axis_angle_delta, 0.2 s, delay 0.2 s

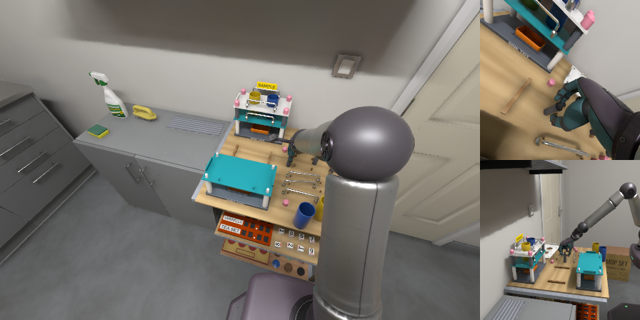R 619 122 908, 4 0 -100, 100 0 4, 30, tips 15 22 125, 24 68 126, 6 67 125, -10 40 66, -22 39 59. Base. Camera 18 177 1517, 64 19 -75, 28 -96 0

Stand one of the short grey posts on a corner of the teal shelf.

position: 0.0 0.0 -0.5; rotation: 0.24 -0.94 -0.25 0.1; gripper: 0.0; thumb: 0.1 1.1 -0.1; index: -0.1 -1.2 -0.1; middle: 0.0 -0.9 -0.1; ring: 0.0 0.1 0.0; little: 0.1 0.0 -0.1
